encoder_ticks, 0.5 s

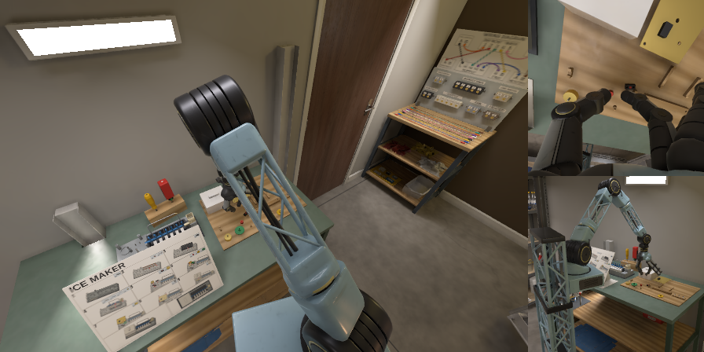R joints -33 43 -21 108 23 32 51, 677 169 110, 3 -3 -100, 59 -81 4, 16, tips 0 -21 176, 30 125 156, 0 18 178, -30 127 155. Torso joints 631. Base. Camera 20 183 927, 71 -17 -69, -24 -97 0
1677,2538,1808,3277,2310,2411,2630,16,0,-21,176,30,125,156,0,18,178,-30,127,155,631,0,0,2048

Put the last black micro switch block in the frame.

1755,2588,1844,3263,2321,2369,2560,16,0,-21,176,30,125,156,0,18,179,-30,128,154,631,0,0,2048
